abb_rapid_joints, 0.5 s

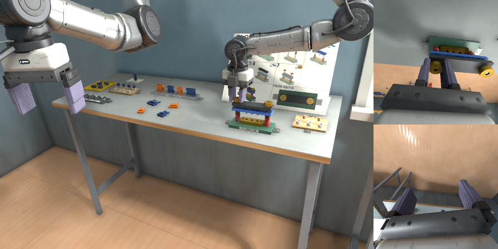R joints 29 -10 16 88 -18 -113 -17, 547 -257 1118, 0 0 -100, 0 -100 0, 94. L joints 13 28 -108 112 4 -81 -99, 29 78 910, 0 0 -100, 41 91 0, 26. Torso joints 643. Base. Camera 968 80 1304, -87 -18 -47, -16 98 -8
T_ROB_R: MoveAbsJ [29.0,-10.5,16.3,87.8,-18.3,-112.8,-17.0], vmax, fine, tool0;
T_ROB_R: g_MoveTo 94.0;
T_ROB_L: MoveAbsJ [13.0,28.3,-107.7,111.7,4.1,-81.0,-99.1], vmax, fine, tool0;
T_ROB_L: g_MoveTo 26.1;
Set_torso [643.5];
Set_base [0.0,0.0,0.0];

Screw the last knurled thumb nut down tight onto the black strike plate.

T_ROB_R: MoveAbsJ [29.0,-10.5,16.4,87.8,-18.3,-112.8,-17.0], vmax, fine, tool0;
T_ROB_L: MoveAbsJ [29.6,19.9,-128.8,111.6,11.8,-78.6,-141.8], vmax, fine, tool0;
T_ROB_L: g_MoveTo 0.3;
Set_base [0.2,0.1,0.0];
